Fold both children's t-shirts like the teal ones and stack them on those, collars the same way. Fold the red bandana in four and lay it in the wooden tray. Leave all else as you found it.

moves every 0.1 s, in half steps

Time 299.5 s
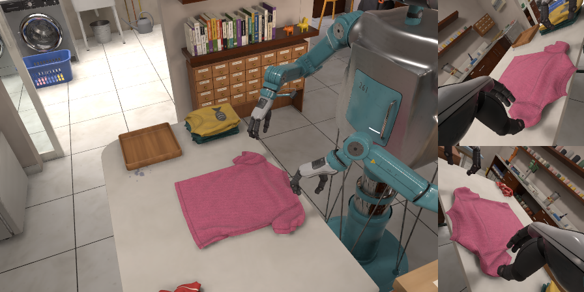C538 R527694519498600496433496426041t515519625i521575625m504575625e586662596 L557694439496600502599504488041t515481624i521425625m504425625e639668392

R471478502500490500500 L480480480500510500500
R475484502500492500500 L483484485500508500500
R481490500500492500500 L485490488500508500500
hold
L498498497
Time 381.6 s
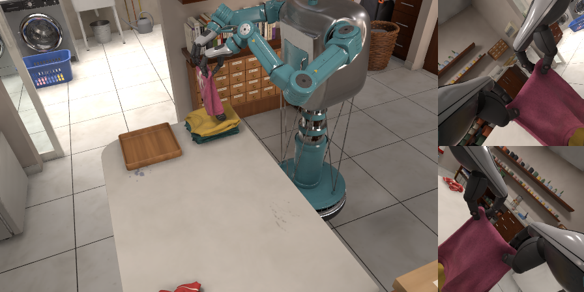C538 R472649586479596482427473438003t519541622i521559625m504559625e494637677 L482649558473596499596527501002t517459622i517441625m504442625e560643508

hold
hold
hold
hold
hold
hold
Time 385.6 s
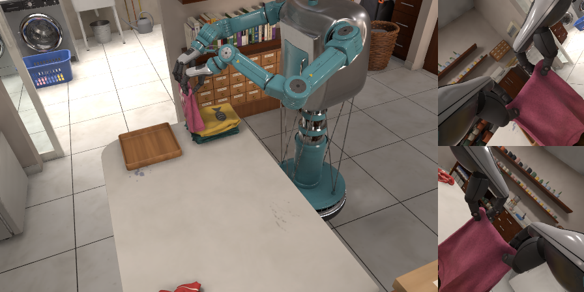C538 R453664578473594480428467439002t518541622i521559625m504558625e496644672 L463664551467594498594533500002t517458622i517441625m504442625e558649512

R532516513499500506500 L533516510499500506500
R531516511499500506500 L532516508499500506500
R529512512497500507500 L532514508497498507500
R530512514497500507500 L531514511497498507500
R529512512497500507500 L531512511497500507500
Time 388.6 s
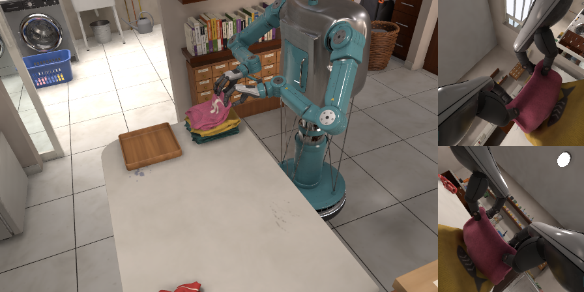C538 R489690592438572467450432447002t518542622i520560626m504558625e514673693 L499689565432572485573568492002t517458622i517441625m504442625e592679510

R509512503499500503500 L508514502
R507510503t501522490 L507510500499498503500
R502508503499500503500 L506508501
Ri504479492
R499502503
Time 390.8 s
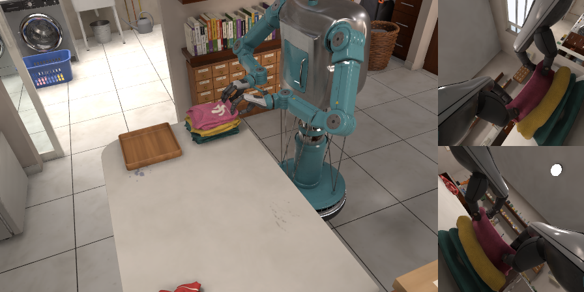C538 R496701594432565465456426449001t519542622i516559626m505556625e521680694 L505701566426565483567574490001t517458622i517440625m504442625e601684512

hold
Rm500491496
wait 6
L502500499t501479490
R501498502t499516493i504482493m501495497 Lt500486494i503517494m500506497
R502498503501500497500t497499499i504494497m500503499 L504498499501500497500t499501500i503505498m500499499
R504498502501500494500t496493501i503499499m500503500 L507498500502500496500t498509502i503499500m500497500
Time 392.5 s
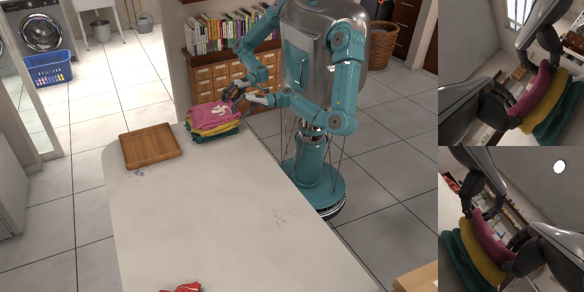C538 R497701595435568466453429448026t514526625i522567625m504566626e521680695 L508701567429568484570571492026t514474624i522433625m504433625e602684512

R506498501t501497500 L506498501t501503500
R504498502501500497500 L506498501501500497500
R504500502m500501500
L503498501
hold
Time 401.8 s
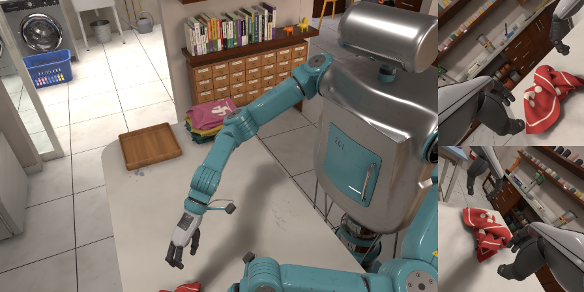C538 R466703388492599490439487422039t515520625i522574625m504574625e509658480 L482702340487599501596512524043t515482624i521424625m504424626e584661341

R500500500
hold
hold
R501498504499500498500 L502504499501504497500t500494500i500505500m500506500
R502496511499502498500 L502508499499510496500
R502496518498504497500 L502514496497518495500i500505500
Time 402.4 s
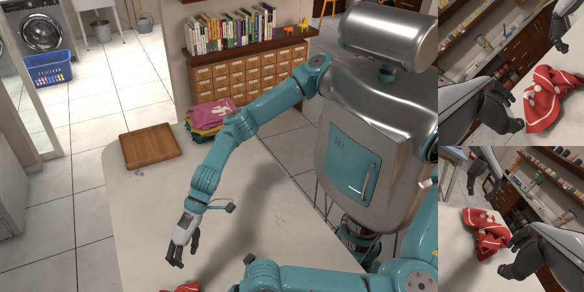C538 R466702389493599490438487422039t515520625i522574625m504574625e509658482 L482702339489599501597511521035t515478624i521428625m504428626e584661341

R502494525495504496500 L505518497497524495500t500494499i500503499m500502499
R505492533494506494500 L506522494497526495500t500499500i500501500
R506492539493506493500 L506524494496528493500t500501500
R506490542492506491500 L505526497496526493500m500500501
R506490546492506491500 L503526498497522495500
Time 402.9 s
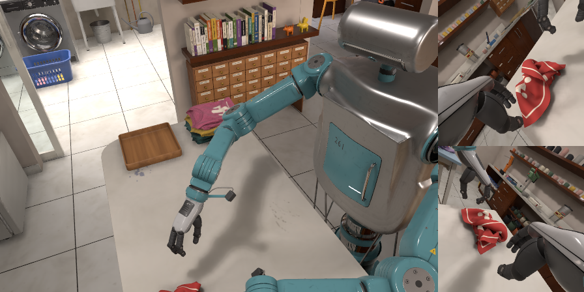C538 R467700398497599484434486426039t515520625i522574625m504574625e508661492 L484708338494600499600506498031t515476624i521430625m504430625e582660341

R506490549492506491500 L502526499498516494500
R505490552492506491500e499500558 L502526499499510496500
R506492553491506489500e501498559 L500526500499506496500
R506492556491506489500 L500528500499506496500
R505492559488506489500 L500526500
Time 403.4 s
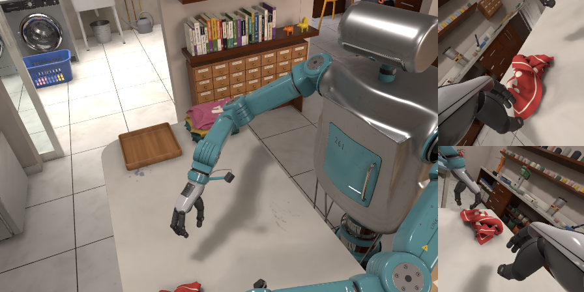C538 R469698411504597476429486431039t515520625i522574625m504574625e508661508 L484715338499600499599501488031t515477624i521430625m504430626e579660344

R505490559488504489500 L500524500501504497500
R506492556488504489500 L500522500
R504494550489504490500 L500520500502502499500
R504496538493502493500 L500516500
R503496527495502496500 L499510498502500499500
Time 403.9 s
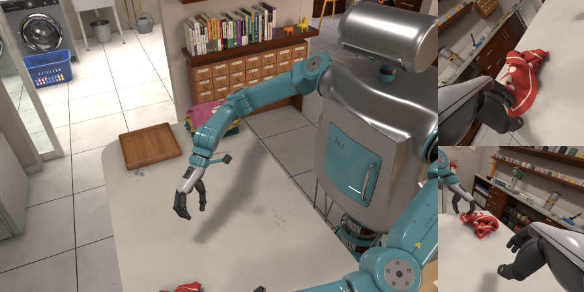C538 R470696424511594466425486435039t515520625i522574625m504574625e511661523 L484721338500600500599500485031t515477624i521430625m504430626e577661347

R502498513498502497500
L500502500
hold
hold
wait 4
R501502502
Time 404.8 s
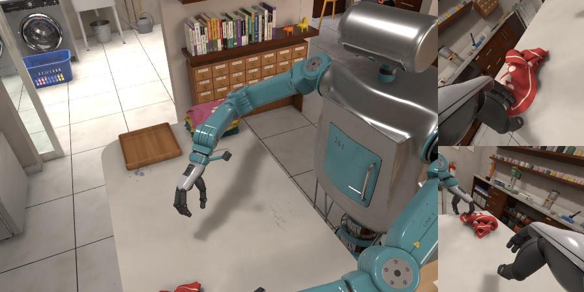C538 R470695426512593465424486436039t515520625i522574625m504574625e512661525 L484722338500600500599500486031t515477624i521430625m504430626e576660348

hold
hold
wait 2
L500504500
L500506500
L500506500
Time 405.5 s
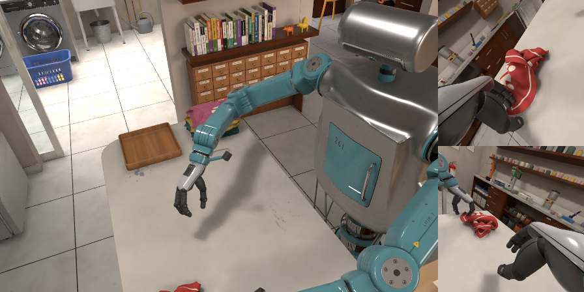C538 R470696426512593465424486436039t515520625i522574625m504574625e512661525 L484722338500600500599500486031t515477624i521430625m504431626e576661348

L500506500
Lm500499500
L502506499
hold
L503506501m500498500
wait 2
Lt500498500i500502500m500501501
L500506500t500495499m500501500
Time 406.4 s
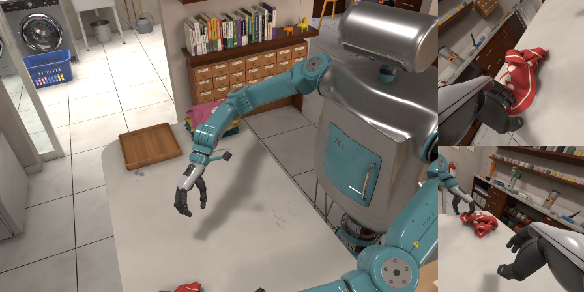C538 R470696426512593465424486436039t515520625i522574625m504574625e512661525 L484722338500600500599500486031t515476624i521430625m504430625e576661348

Lt500498500
L500508500t500498500i500502500
L500508500t501490498i500507499m500503500
L500506500t500497500i500504500m500503501
L500506500t500498501i500504501m500503501
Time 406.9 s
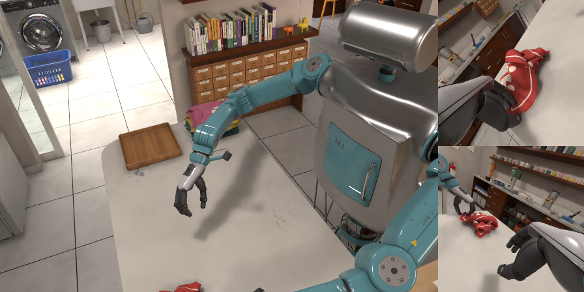C538 R470696426512593465424486436039t515520625i522574625m504574625e512661525 L483722338500600500599501486018t516468623i521436625m504434625e575660349

L500506500t499500502i500502501m500504501
L500508500t500498500i500504500m500504500
L499508498t500495500i500506500m500505500
L497508499t500494500m500505500
Li500505500m500504500
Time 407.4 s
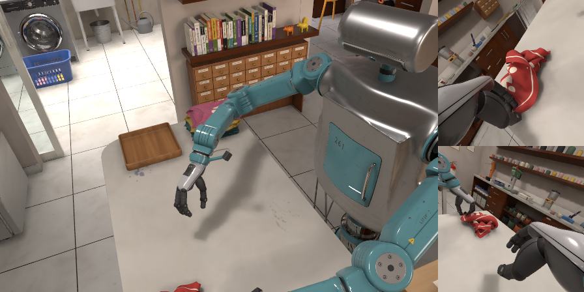C538 R470696426512593465424486436039t515520625i522574625m504574625e512661525 L482722338500600500599500486010t515466625i521442626m504440625e573659350

L500508500t500495500i500506500m500505500
Lt500494500i500506500m500505501
L500508500t500494499i500506499m500505500
Lt500492499i500507498m500505500
Lt500495499i500505499m500505500
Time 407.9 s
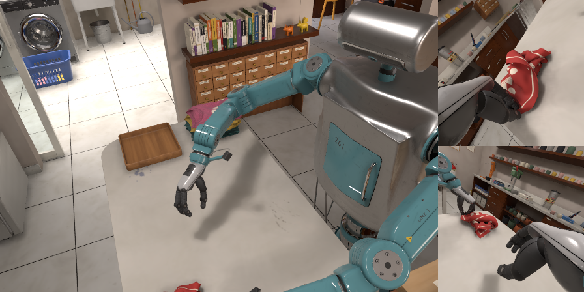C538 R471695426512593465424486436039t515520625i522574625m504574625e512661525 L482722338500600500599500486000t515463626i522447626m504447625e572659351

L502508499t500496499i499502499m500505500
L502506499t500491497i499505498m500502499
Lt501479492i498513495m500504497
Lt503469486i498520491m501507495
Lt504466484i497522489m501509495
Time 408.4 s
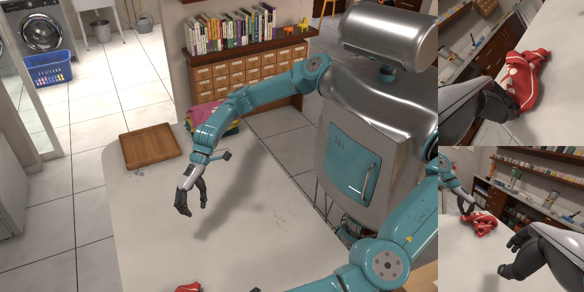C538 R470696426512593465424486436039t515520625i522574625m504574625e512661525 L482722338500600500599500486000t514459625i521448626m504451624e572659351

hold
Lt504469485
Li497516492
Li497515492
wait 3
L501494502500500500500
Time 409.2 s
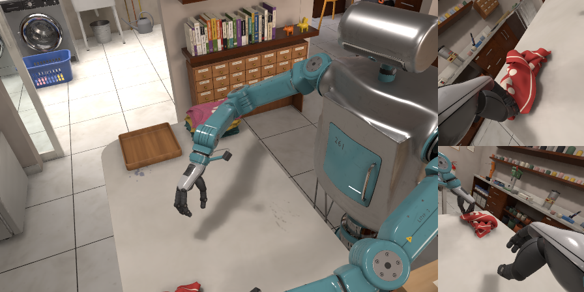C538 R470695426512593465424486436039t515520625i522574625m504574625e512661525 L482722338500600500599500486000t514454623i522454624m505450625e572659351

L502484503498498501500
L499468506498498504500
L501458504496498505500
L502450511499498506500t505477488
L503446512500496507500
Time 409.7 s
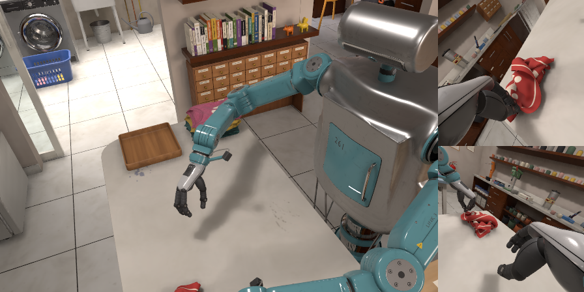C538 R470696426512593465424486436039t515520625i522574625m504574625e512661525 L482714340497600498599503487000t513451622i522454624m505448626e578660345

L502444513500494507500
L502446513502494506500
L501444516503496508500
L502448518502496506500
L502452518503496505500m500513492
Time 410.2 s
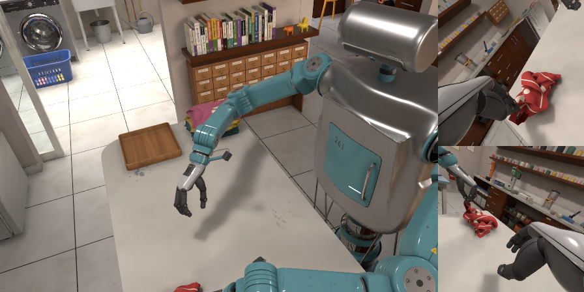C538 R470696426512593465424486436039t515520625i522574625m504574625e512661525 L482699343490600498599509492000t513448621i522455623m505446627e582658340

L501454516502496506500
L502464511502496506500
L503476508
L501488504
hold
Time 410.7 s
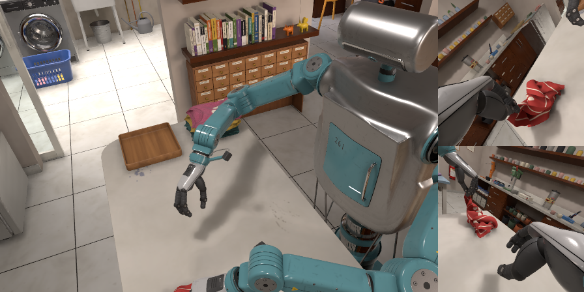C538 R470696426512593465424486436039t515520625i522574625m504574625e512661525 L483691346487599499599513495000t512447620i521456623m503450625e584657339

Lm502509495
hold
L500500500501500502500t505482490
Lt504488494i498508496m501507496
L500502500i498509496
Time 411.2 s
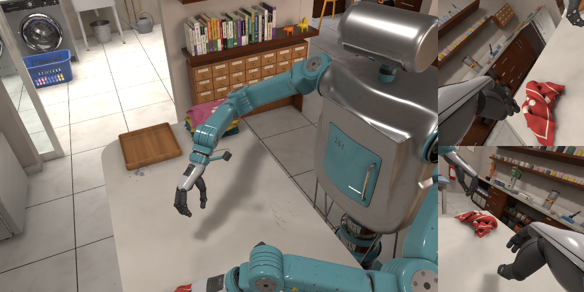C538 R470696426512593465424486436039t515520625i522574625m504574625e512661525 L482691346486599500599514495000t513447621i521455623m503450625e584658338

Lt504487494i498510495m501508496
Lt505487493i500511495
Lt503495497i500506498m501505498
Lt501501499i501501500m501503499
Lt501506501i503498501m501502500
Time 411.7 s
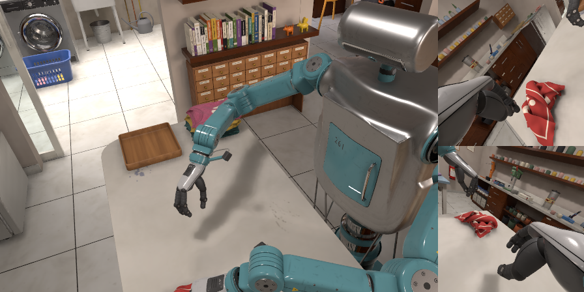C538 R470696426512593465424486436039t515520625i522574625m504574625e512661525 L482691346486599500599514495000t513448620i522454624m503450625e584658339

Lt499508502i502496502m501500501
Lt499506501i501497501
Lt498505501i502497501
hold
Lt497505501i502495502m499499500
L500506500501498497500t497509501i503492502m499496500
L499512498499496496500t496513502i503491503m500494501
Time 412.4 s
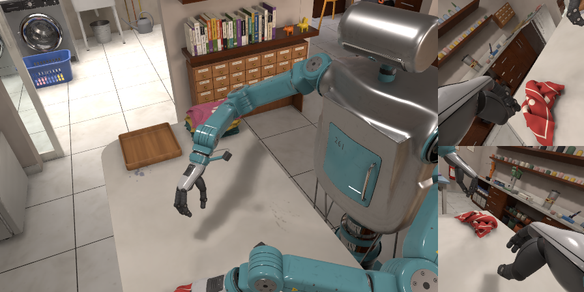C538 R470696426512593465424486436039t515520625i522574625m504574625e512661525 L482692346487599500599513496000t514451619i524452625m503450625e584658339

L501518497499494496500t496520502i504485504m500490501
L501524494499492496500t497514502i502491502m500492501
L501532494498492494500t500511501i499491501m500490500
L498536494500492493500t502504501i499495501m501495500
L498538494500492493500t502507502i497492500m501492500e493502507
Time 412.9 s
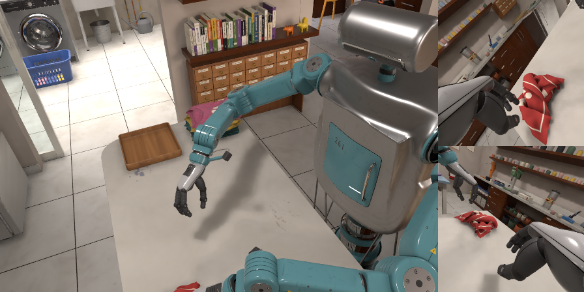C538 R470696426512593465424486436039t515520625i522574625m504574625e512661525 L483700345493600499600507502019t511470622i526435629m503437626e582659341

L499538496500494493500t502502502i497498499m501498500
L501538497499496496500t502506501i497496498m500494500
L501540497499496496500t502500500i498498497m500499499
L501542497499496496500t501505500i499494498m500495499
L499544498501496497500i499495499
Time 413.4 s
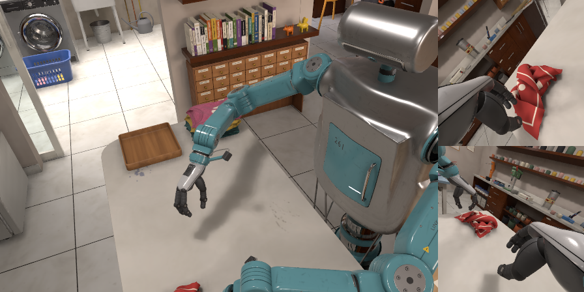C538 R470696426512593465424486436039t515520625i522574625m504574625e512661525 L483710344497600499600503506029t514476623i522432626m504431625e580661343

L499544498502496496500m500497500
L498542497t501501500i500498499
L497538499501498497500t502500501i499499499
L499532498
L500524500501500497500t501500501
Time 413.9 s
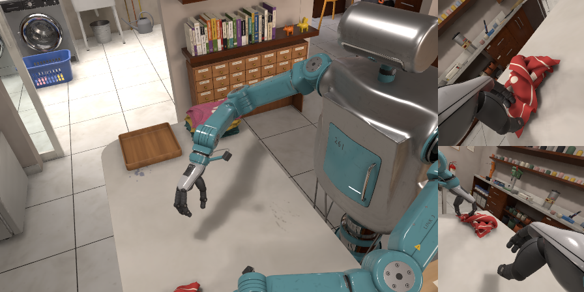C538 R470696426512593465424486436039t515520625i522574625m504574625e512661525 L482720344500600500600500508034t515478624i521429625m504429625e578663348

L500516500
L500508500
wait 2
Lm501500500
hold
L500502500
L500504500i501500500
L500506500m500501500
hold
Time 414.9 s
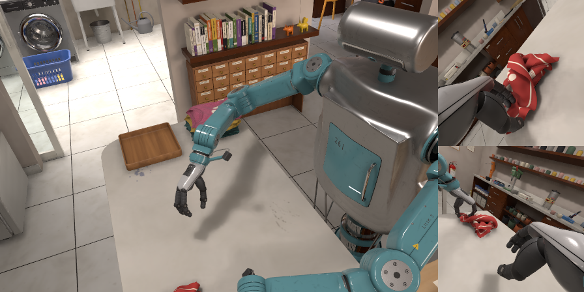C538 R470696426512593465424486436039t515520625i522574625m504574625e512661525 L482722344500600500600500508033t515478625i521429625m505429625e578664349

L500506500
Lm499500500
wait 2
Li500499500
L501508502t500498500i499500500
Lt500492499i499504500m500502500
L500508500t501486497i500508499m500504499
Lt501486496i500509498m501505499
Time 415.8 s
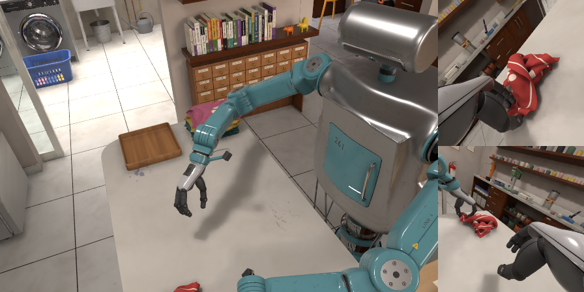C538 R470696426512593465424486436039t515520625i522574625m504574625e512661525 L482722344500600500600500508024t515471624i521432625m504432625e577664349

Lt501487496i500510497m501506498
Lt500493498i500506498m500504499
L500506500t501491498i500507499m500504500
Li500506499m500503500
L499506498t500495499m500503500
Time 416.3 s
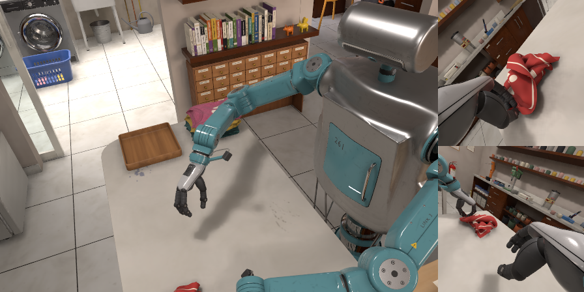C538 R470696426512593465424486436039t515520625i522574625m504574625e512661525 L482722344500600500600500508002t517458620i521442623m504439623e577664349

Lt500498500i500503500
L500508500t499502501i500500501m500501501
Lt499504502i500499501m500500501
hold
Lt500504502i500497502m500499501
L500508500t500505502i500494502m500498501
